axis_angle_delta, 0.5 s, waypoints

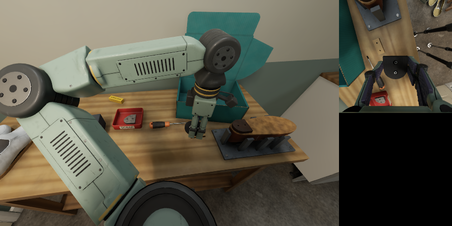R 492 -117 161, 0 1 -100, -96 28 1, 58. Base. Head -4 46. Camera 237 -5 499, 69 -5 -72, -7 -100 0

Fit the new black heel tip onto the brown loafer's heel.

position: 1.3 -15.7 2.4; rotation: 0.00 -0.03 1.00 17.7; gripper: 5.0
base: 0.0 0.0 0.0
head: -0.2 -0.1
